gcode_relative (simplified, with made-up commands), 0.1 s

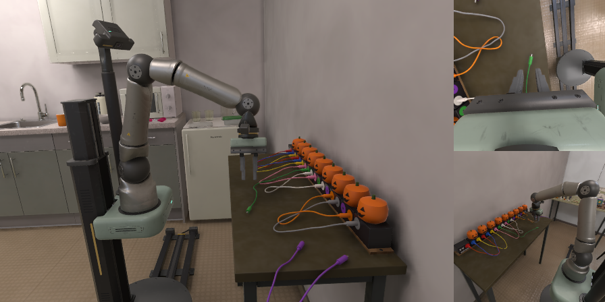R 468 -201 111, -3 -25 -97, -99 10 0, 25. Base. Camera 402 -1018 418, 0 97 -26, 100 -1 -5

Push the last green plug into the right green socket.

G91 G1 X-0.6 Y-1.4 Z-9.0 A0.0 B0.0 C-0.8 S24.8
